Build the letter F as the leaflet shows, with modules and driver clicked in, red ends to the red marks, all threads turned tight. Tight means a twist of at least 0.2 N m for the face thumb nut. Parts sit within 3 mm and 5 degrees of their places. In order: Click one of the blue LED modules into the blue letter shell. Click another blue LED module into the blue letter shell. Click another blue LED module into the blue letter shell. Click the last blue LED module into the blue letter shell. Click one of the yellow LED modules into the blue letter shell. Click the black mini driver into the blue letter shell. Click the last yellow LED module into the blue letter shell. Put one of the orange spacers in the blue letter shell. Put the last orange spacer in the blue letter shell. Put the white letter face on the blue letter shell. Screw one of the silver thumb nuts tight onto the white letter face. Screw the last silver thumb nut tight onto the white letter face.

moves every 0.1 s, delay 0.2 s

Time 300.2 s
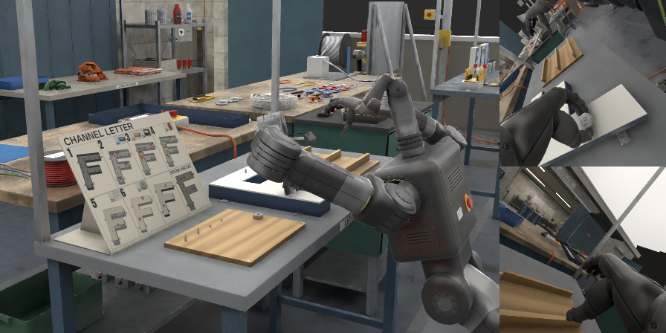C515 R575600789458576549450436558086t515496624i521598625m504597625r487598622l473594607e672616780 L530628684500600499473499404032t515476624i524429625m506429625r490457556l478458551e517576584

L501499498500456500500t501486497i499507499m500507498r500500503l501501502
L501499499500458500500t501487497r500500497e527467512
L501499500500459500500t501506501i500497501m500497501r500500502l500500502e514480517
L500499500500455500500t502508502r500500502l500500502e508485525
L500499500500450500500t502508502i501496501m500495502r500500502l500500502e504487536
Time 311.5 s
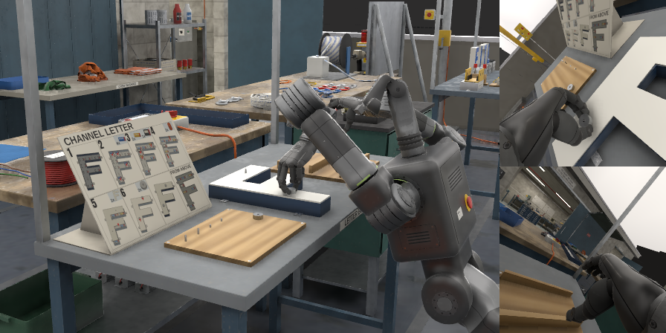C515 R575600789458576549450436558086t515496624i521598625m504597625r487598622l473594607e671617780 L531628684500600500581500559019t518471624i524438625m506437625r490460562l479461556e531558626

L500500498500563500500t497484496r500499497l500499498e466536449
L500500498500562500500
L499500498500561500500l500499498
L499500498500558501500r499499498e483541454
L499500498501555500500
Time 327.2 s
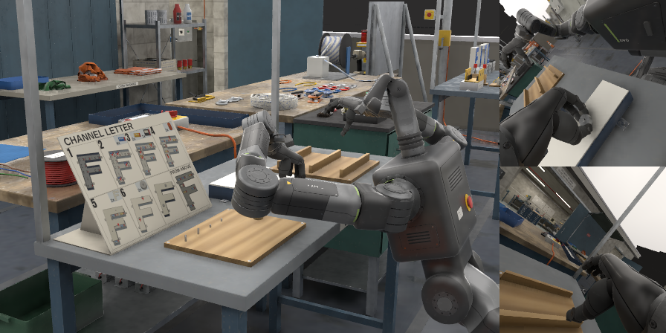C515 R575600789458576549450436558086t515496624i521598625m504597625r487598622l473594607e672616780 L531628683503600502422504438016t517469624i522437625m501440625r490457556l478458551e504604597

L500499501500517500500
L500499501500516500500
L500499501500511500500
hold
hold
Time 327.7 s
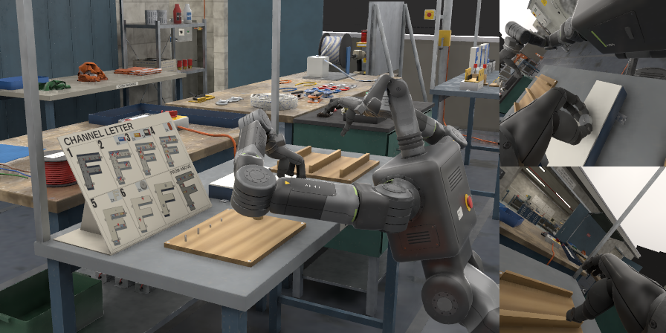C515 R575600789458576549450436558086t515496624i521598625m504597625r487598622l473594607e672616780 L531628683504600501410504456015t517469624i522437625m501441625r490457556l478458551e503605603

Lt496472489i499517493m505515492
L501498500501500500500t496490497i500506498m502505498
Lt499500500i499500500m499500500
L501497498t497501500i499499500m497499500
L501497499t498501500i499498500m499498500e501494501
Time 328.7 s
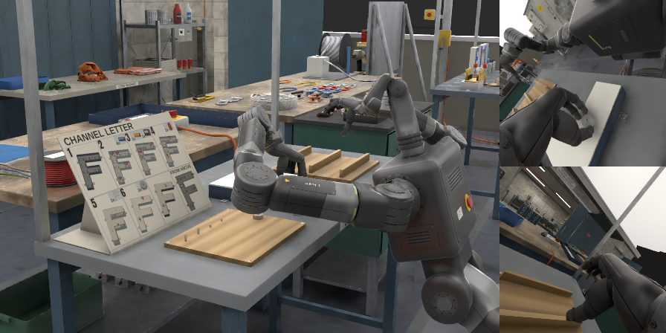C515 R575600789458577549450436558086t515496624i521598625m504597625r487598622l473594607e672617780 L531626684504600502410504457030t517476624i522430626m501433625r490458558l478459552e503604603

L501492498i501501500m503498500
Lm502499500r500500504l500500503
Lm502500500r500500502l500500502
Lr500500502l500500502
hold
L499497497500496500500t500502500i500497500m500497500
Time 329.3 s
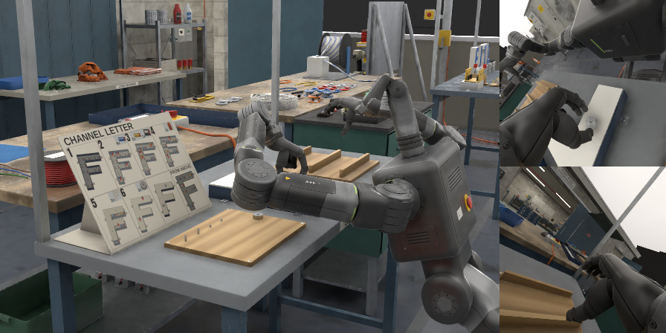C515 R575600789458576549450436558086t515496624i521598625m504597625r487598622l473594607e672617780 L531622684504600502410504457033t515477624i524429626m506429625r490459564l478460558e504602604

L497493494500489501500
L494491491500480501500i500498500l501501501
L492493487500472500500
L491496485500467500500e508494461
L490498485500466500500e511492459
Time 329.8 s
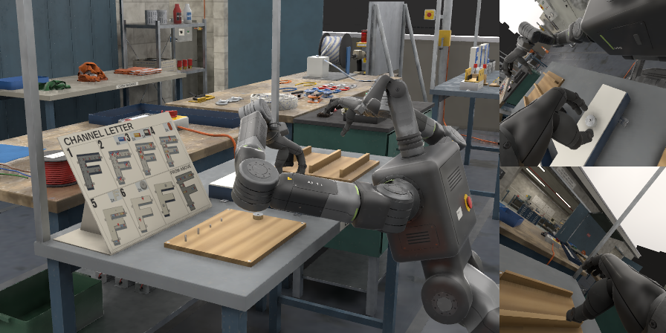C515 R575600789458576549450436558086t515496624i521598625m504597625r487598622l473594607e672617780 L529620681503600502424503435037t515479624i524427626m506427625r490459566l479461560e505601595

L490498485500466500500
L490499485500466500500
L490499486500465501500
L490499486500465501500
L491499486499466500500e513491477
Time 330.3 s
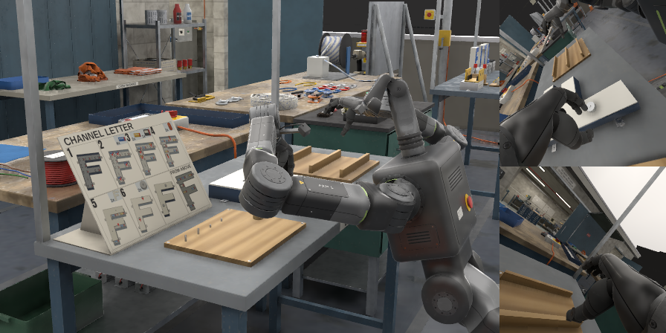C515 R575600789458576549450436558086t515496624i521598625m504597625r487598622l473594607e672616779 L524620674501600503469503405038t515479624i524427626m506427625r490459566l479461560e510598579

L491499485499466500500e513489481
L491498486500466500500
L491499486500465500500
L490499486500465500500
L490499486499465500500
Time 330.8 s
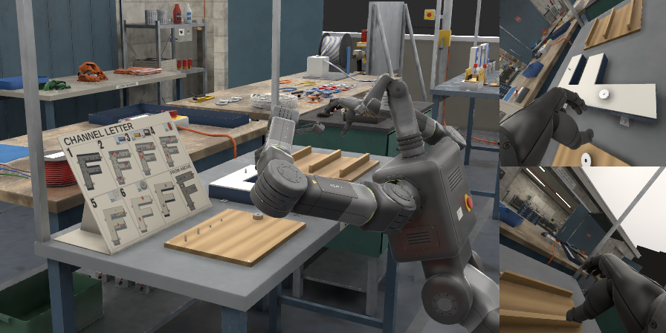C515 R575600789458576549450436558086t515496624i521598625m504597625r487598622l473594607e672617780 L518620667499600502536502407038t515479624i524427626m506427625r490459566l479461560e517593567

L491499486499466499500e504486502
L491499486500465500500e504484505
L491498486500465500500e502485508
L490499486500465500500e500486512
L489500486500466500500e501484513
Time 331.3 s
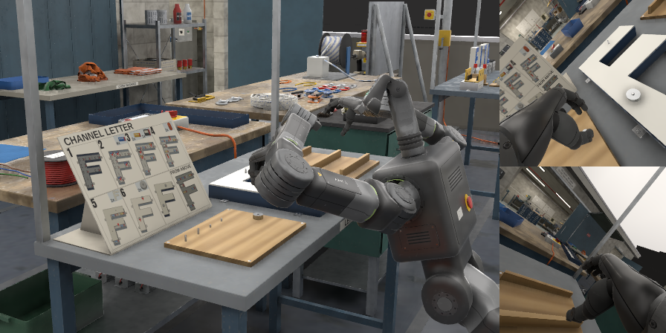C515 R575600789458576549450436558086t515496624i521598625m504597625r487598622l473594607e671617780 L513620659499600501584501445038t515479624i524427626m506427625r490459566l479461560e519586568

L490502486500466500500e500485515
L491506487500468499500
L492512489500472499500
L495515491499479500500
L498513495499489500500
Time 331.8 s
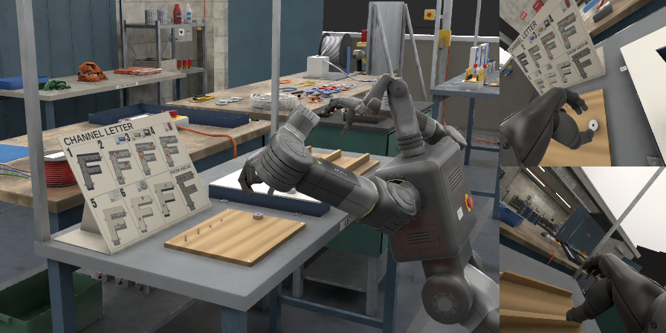C515 R575600789458576549450436558086t515496624i521598625m504597625r487598622l473594607e672616780 L508622653500600501600500495038t515479624i524427626m506427625r490459566l479461560e519581573

L500509498500496500500
hold
hold
hold
L500507498
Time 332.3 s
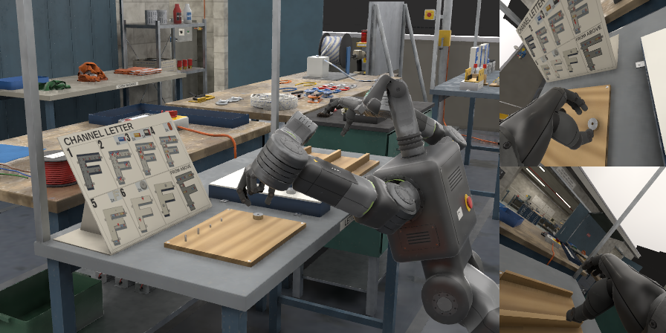C515 R575600789458576549450436558086t515496624i521598625m504597625r487598622l473594607e672616780 L507627652499600500599501510038t515479624i524427626m506427625r490459566l479461560e517581577

L500514497
L501517497
L501516498500501499500
L501513499
L500509499500500500500
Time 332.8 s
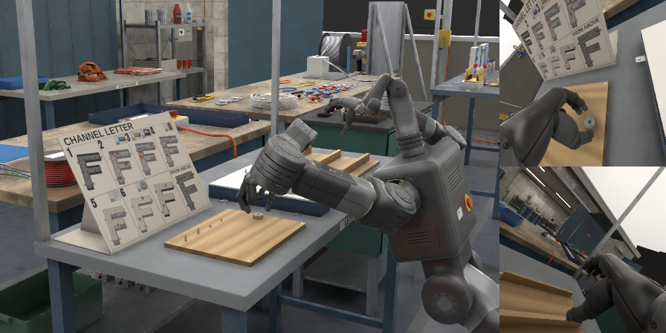C515 R575600789458576549450436558086t515496624i521598625m504597625r487598622l473594607e672616780 L507633651500600500600500510038t515479624i524427626m506427625r490459566l479461560e516585576

L500504499
hold
hold
L501499499t500498500i500503500m500502500
Lt500495500i500506500m500505500
hold
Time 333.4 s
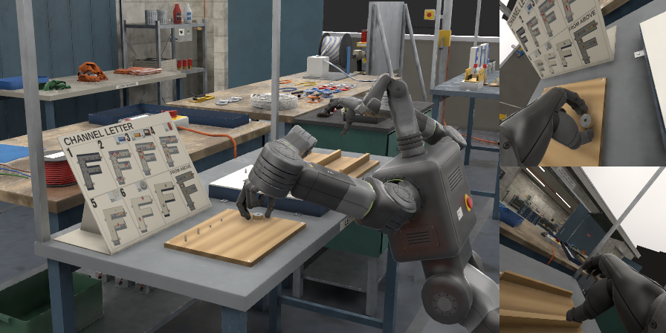C515 R575600789458576549450436558086t515496624i521598625m504597625r487598622l473594607e672616780 L507636651500600500600500510037t515479624i524427626m506427625r490459566l479461560e515586576

Lt500496500i500506500m500505500
Lt500497500i500506500m500505500
Lt500497500i500506500m500505500
Lt500497500m500505500
Lt500501500i500501499m500505500
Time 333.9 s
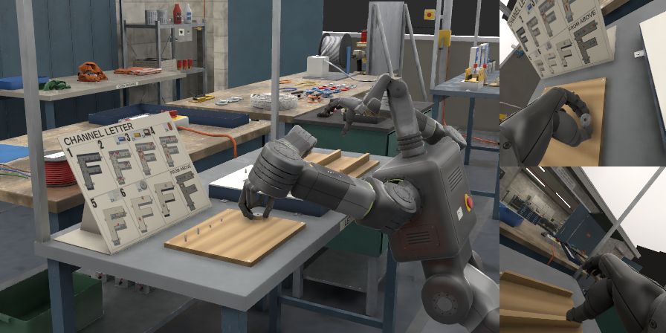C515 R575600789458576549450436558086t515496624i521598625m504597625r487598622l473594607e672616780 L507636651500600500600500510023t515474624i524436626m506435625r490459566l479461560e515586576

Lm500505500
Lt500495499i499504499m500500499l500500499
Lt501489498i499506499m500501499r500500498l500500498
Lt501489498r500500497l501500497
Lm500503499r500500497
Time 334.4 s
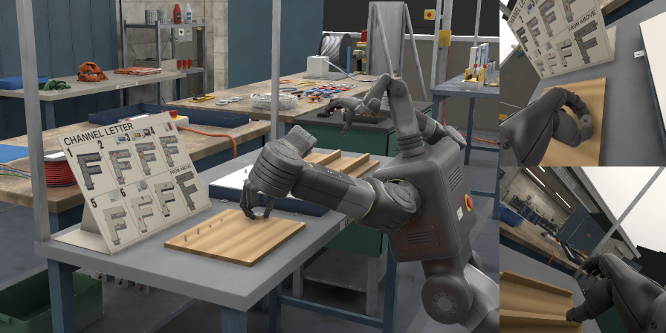C515 R575600789458576549450436558086t515496624i521598625m504597625r487598622l473594607e672616780 L507636651500600500600500510021t515474624i524438625m506438625r490459565l479461559e515586576

Lr500500497l501500497
Lr500500497
L500496499i499506499r500500497l500500498
L500491499r500500497l500500498e503494499
L501483499i499506498l500499498e505490499
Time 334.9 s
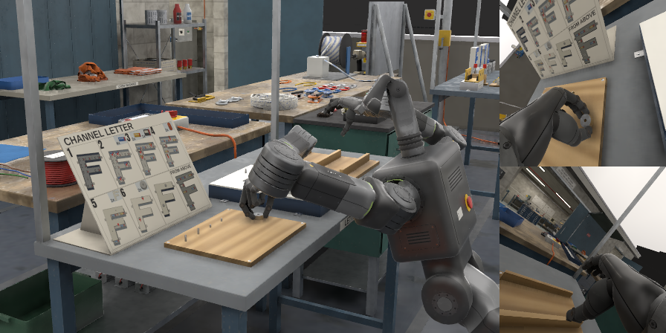C515 R575600789458576549450436558086t515496624i521598625m504597625r487598622l473594607e672616780 L507636651500600500600500510020t515473624i524438626m506438625r490460560l479461555e515586576

L501476499500498500500t502490498r500499498l500499498
L500471497500489500500i499506498
L498470495500479500500r499499498l500499499
L497475494500472500500i499507498l500499499
L498483494500469501500t501489497m500504498r500499499l500499499e506478520
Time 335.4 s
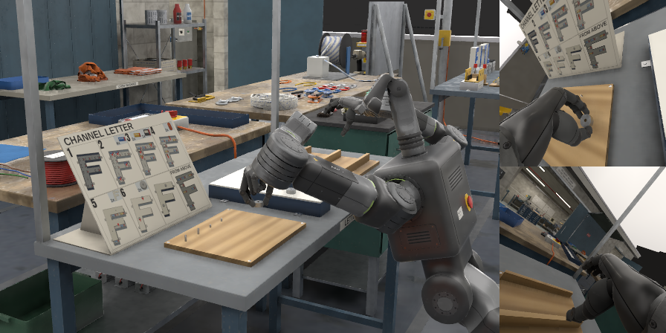C515 R575600789458576549450436558086t515496624i521598625m504597625r487598622l473594607e672616779 L506624650500600500597500524020t515473624i524438626m506438625r490459557l479460552e517579579

L498490494500471501500r500498499l500499499e510476517
L498493494500474501500t502488497i498508498e508481515
L498495495500480500500e505488511
L498497496500485500500e505490509
L499498497500492500500
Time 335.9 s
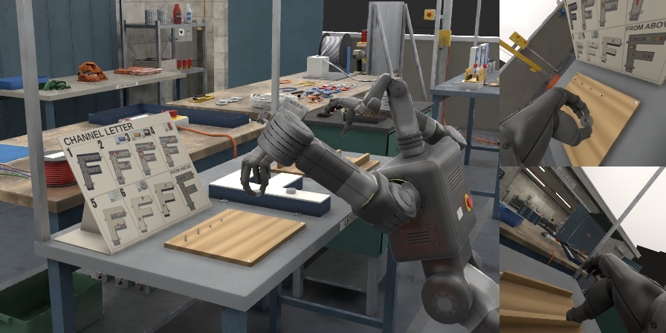C515 R575600789458576549450436558086t515496624i521598625m504597625r487598622l473594607e672616780 L505619648499600500577501564020t515472624i524438626m506438625r490457556l478458551e520571586

hold
hold
L501500499500500500500
hold
hold
L500499499 B500499497
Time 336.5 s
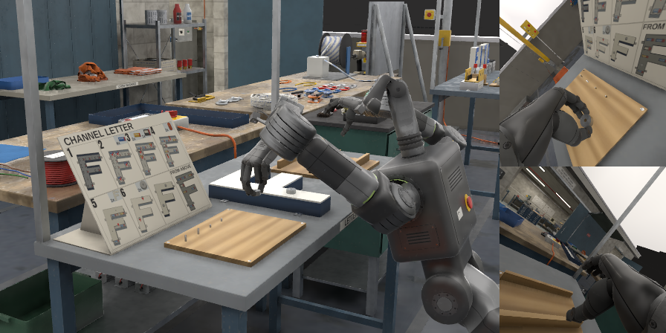C515 R575600789458576549450436558086t515496624i521598625m504597625r487598622l473594607e672616780 L505618648499600500570501572020t515472624i524438626m506438625r490457556l478458551e522568588

B502498487
B504495473
B505492458
B506490447
B508489437
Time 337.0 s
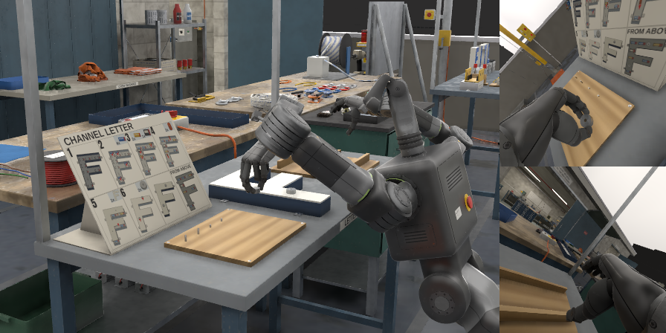C515 R583600793461576551453435560086t515496624i521598625m504597625r487598622l473594607e677617779 L505618656500600500574500568020t515472624i524438626m506438625r490457556l478458551e519568594

B508487431
B508486427
B509486426
B509487429
B508488435
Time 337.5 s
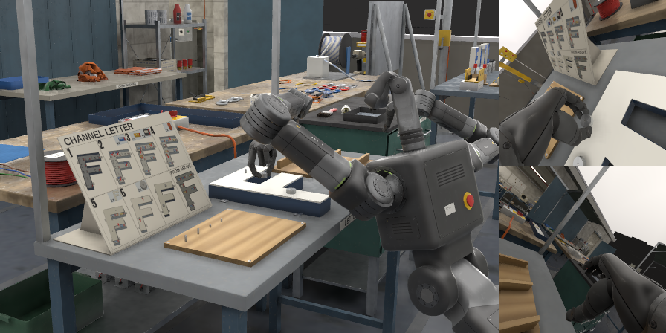C515 R626600810476576560472436571086t515496624i521598625m504597625r487598622l473594607e714616770 L513618700499600500589501545020t515472624i524438626m506438625r490457556l478458551e510568638

B507489442
B505491454
B504494467
B502497480
hold
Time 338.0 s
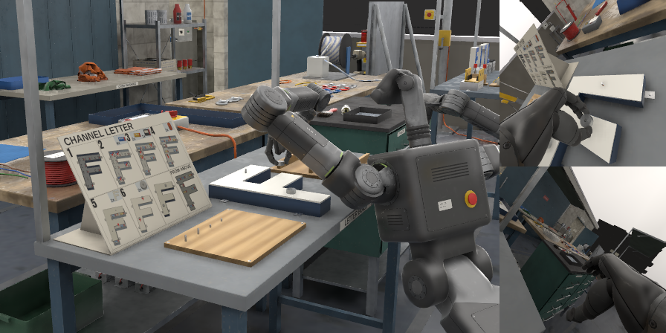C515 R659600815488576563486436575086t515496624i521598625m504597625r487598622l473594607e738616758 L527618729499600500596501526020t515472624i524438626m506438625r490457556l478458551e511568668

hold
hold
hold
Lt502489497i499509497m500503499
hold
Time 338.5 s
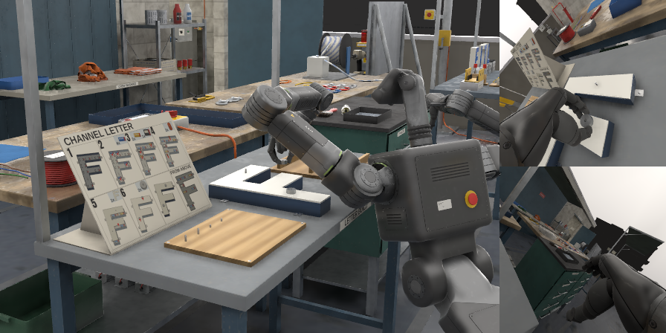C515 R661600814489576564487435575086t515496624i521598625m504597625r487598622l473594607e739616757 L527618730499600500597501525020t515472624i524438626m506438625r490457556l478458551e511568670

hold
L491499501500491500500e503496502
L482500503500481500500e507493505
L475500505500474500500e509492508
L472501506501471500500e510493511
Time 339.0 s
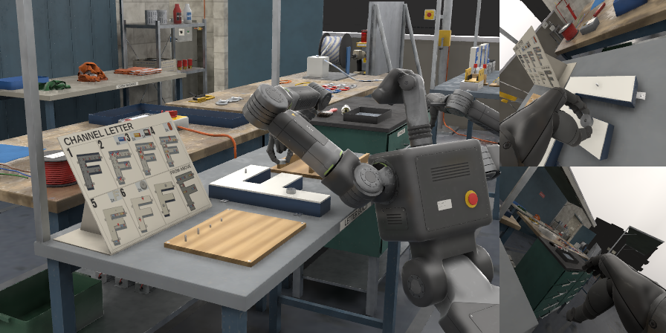C515 R661600814489576564487435575086t515496624i521598625m504597625r487598622l473594607e739616757 L524618731500600500593501537020t515473624i524438626m506438625r490457556l478458551e512566671

L470500506501468500500e511492513
L470500505500468500500e511494516
L470500505500468500500e511495519
L470501506500469500500e511498521
L472502506501471501500e511500522
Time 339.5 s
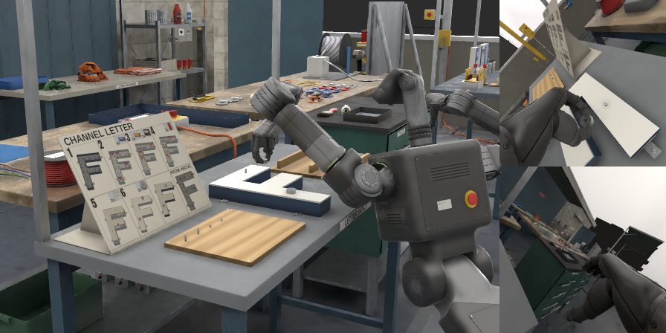C515 R661600815489576564487436575086t515496624i521598625m504597625r487598622l473594607e739616757 L509619735500600500559500581020t515473624i524438626m506438625r490457556l478458551e518563678

L476505505501474501500e509503522
L484507503501482500500e503505516
L491509500500491500500e499506509
L496507498
L499503499500499500500
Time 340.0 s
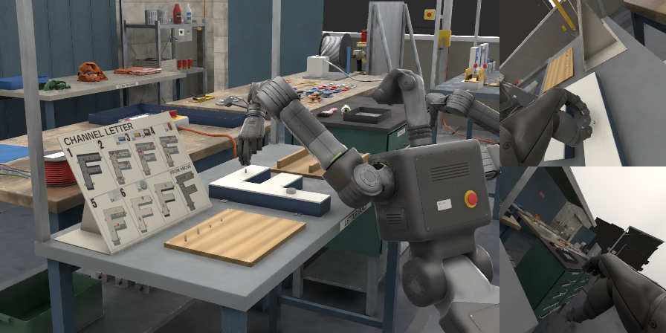C515 R661600815489576564487436575086t515496624i521598625m504597625r487598622l473594607e739617757 L499622737500600500525500597020t515473624i524438626m506438625r490457556l478458551e521564686

hold
hold
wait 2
L499500498t503486497i498509497
L499502498t504481495i498512496m499506498
L499503498t504480494
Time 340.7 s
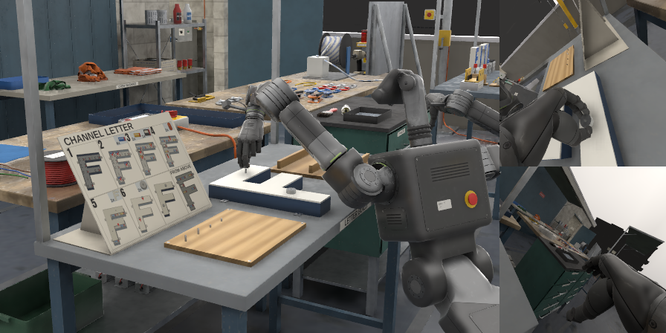C515 R661600815489576564487436575086t515496624i521598625m504597625r487598622l473594607e739617757 L498623737500600500523500597020t515473624i524438626m506438625r490457556l478458551e520565687

L499503498t503480494i497514495m500507498
L499503498i497514495
L500504498
hold
hold
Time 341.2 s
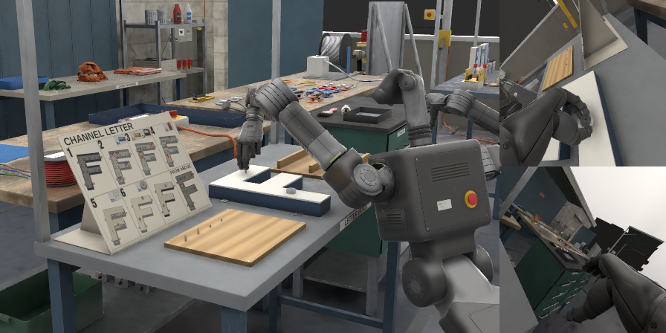C515 R661600815489576564487436575086t515496624i521598625m504597625r487598622l473594607e739617757 L498625737500600500523500597018t515472624i524438626m506439625r490457556l478458551e520566687

hold
L500501499
L500499499
L500499498
L500500497
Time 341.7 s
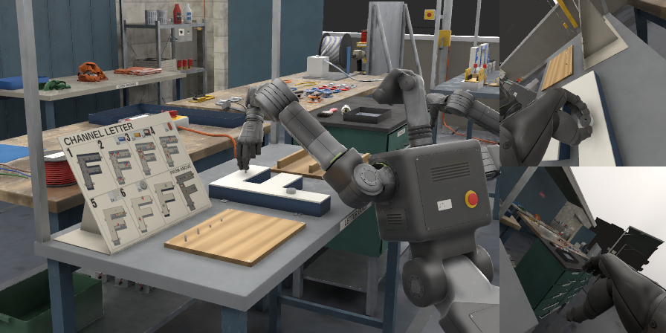C515 R661600815489576564487436575086t515496624i521598625m504597625r487598622l473594607e739617757 L498625737500600500523500597018t515472624i524439626m506439625r490457556l478458551e520566687

L499500497
L498500498
L498500499
L498500500
L499500501
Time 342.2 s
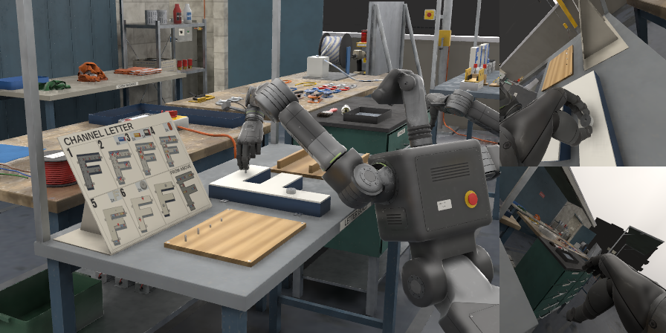C515 R661600815489576564487436575086t515496624i521598625m504597625r487598622l473594607e739617757 L498625737500600500523500597018t515472624i524439626m506439625r490457556l478458551e520566686

hold
L501500501
L502500500
L502500499
L502500498
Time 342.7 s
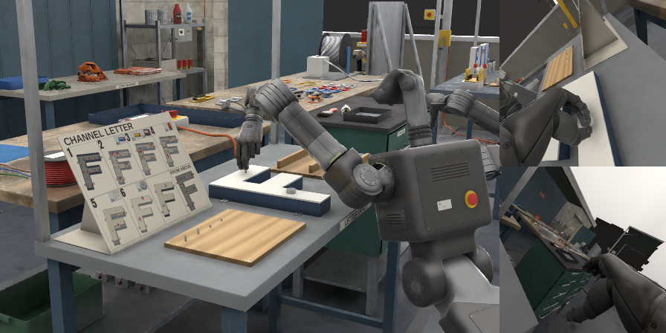C515 R661600814489576564487436575086t515496624i521598625m504597625r487598622l473594607e739617757 L498625737500600500523500597018t515472624i524439626m506439625r490457556l478458551e520566687

L502500497
L501500496
hold
L498499497
L498500498
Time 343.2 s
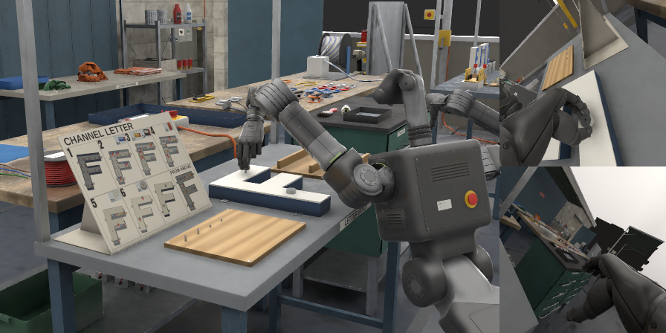C515 R661600815489576564487436575086t515496624i521598625m504597625r487598622l473594607e739617757 L498625737500600500523500597018t515472624i524439626m506439625r490457556l478458551e520566686

L498501499
L499502500
L499503499
L499502499
hold
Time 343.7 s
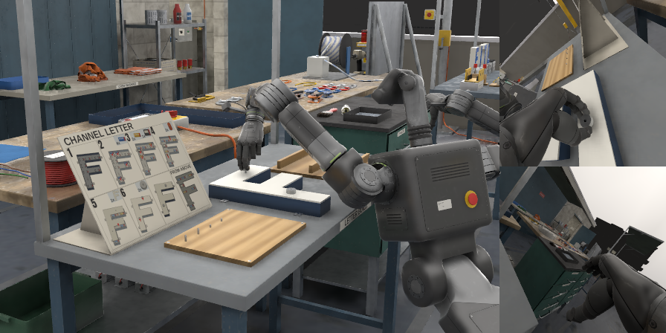C515 R661600814489576564487436575086t515496624i521598625m504597625r487598622l473594607e739617757 L498625737500600500523500597018t514472624i524439626m506439625r490457556l478458551e519566687

hold
L500502499t505480495
L501503499t505481495m499505498
L500503499
L500502499500502500500t504482495i498513495m500505498
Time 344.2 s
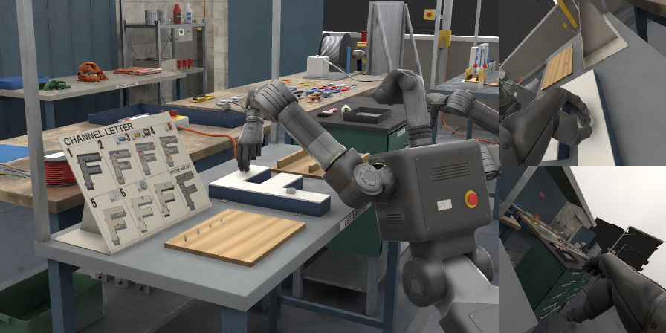C515 R661600815489576564487436575086t515496624i521598625m504597625r487598622l473594607e739617757 L498626737500600500523500597018t514472624i524439626m506439625r490457556l478458551e519566687

L500502499500514500500t504483495
L499501499500528500500i497512496m500504499e492500486
L499501499500543500500e483505475
L499502499500555499500e478509465
L499502499500561499500e473516458
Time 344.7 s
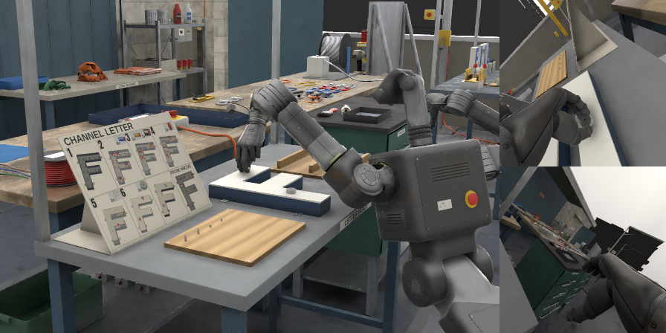C515 R661600815489576564487436575086t515496624i521598625m504597625r487598622l473594607e739616757 L498627737500600500548500588019t516472625i524439626m506439625r490457556l478458551e516567681

L499501499500561500500t502484496e470525454
L500501499501562500500e468535451
L500502500501562500500e470544451
L500502499500562500500e475548452
L501502499500562500500
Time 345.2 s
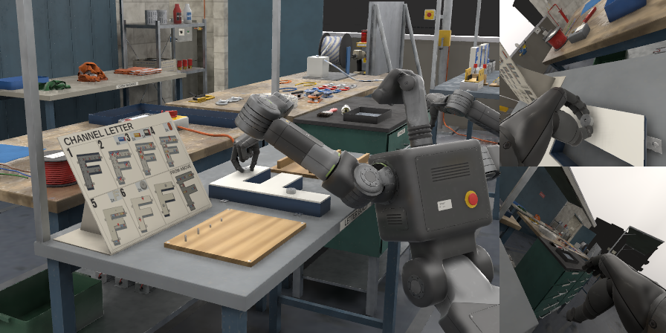C515 R661600814489576564487436575086t515496624i521598625m504597625r487598622l473594607e739617757 L498627737500600500600500501019t517473625i523438626m505439625r490457556l478458551e501580658

L501501499500560500500t501484496m501503499
L501501498500558500500
L501502498501555500500
L500502498501553500500
L500502498500552500500
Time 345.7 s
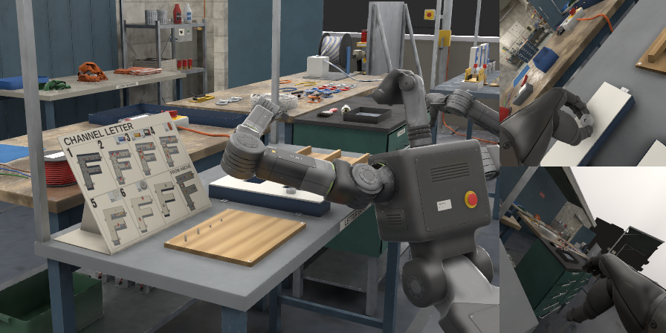C515 R661600814489576564487436575086t515496624i521598625m504597625r487598622l473594607e738617757 L498627737500600499551499414019t516472625i524438626m506439626r490457556l478458551e496598640

L500502498500551500500e498504506
L500502498500552499500
L500502498500554499500t500485496e497496526
L500502498500558500500
L500502498500560500500e499493547
